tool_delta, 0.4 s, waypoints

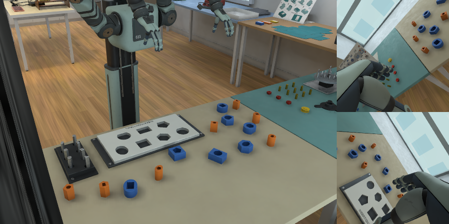R -60 367 1225, 0 100 0, 67 0 -75, 81, tips 13 -10 103, 18 89 104, 3 90 105, -11 90 102. L 276 400 1568, 0 100 0, -67 0 75, 81, tips 13 10 103, 18 -89 104, 3 -89 105, -11 -90 102. Base. Camera 698, 1 49 87, 100 -1 0

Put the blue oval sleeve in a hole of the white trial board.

R497501501500501500500 L503499500500500500500 B557426473
